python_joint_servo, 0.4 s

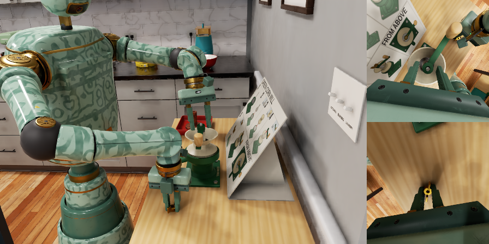R joints 76 42 -91 89 -131 89 -73, 494 -238 12, 0 1 -100, 99 11 0, 18. L joints 84 12 -75 84 -137 98 -19, 528 -34 183, 18 -27 -94, -84 -54 -1, 44. Torso joints 366. Base. Camera 770 -878 567, -31 87 -39, 95 31 -5
right.servo_j([1.326, 0.739, -1.597, 1.559, -2.278, 1.552, -1.281])
right.gripper.move(0.018)
left.servo_j([1.472, 0.208, -1.315, 1.461, -2.389, 1.718, -0.323])
left.gripper.move(0.044)
torso.move(0.366)
base.move(0.000, 0.000, 0.000)

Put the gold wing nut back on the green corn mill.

right.servo_j([1.410, 0.761, -1.592, 1.636, -2.264, 1.645, -1.260])
right.gripper.move(0.000)
left.servo_j([1.534, 0.225, -1.301, 1.482, -2.356, 1.770, -0.327])
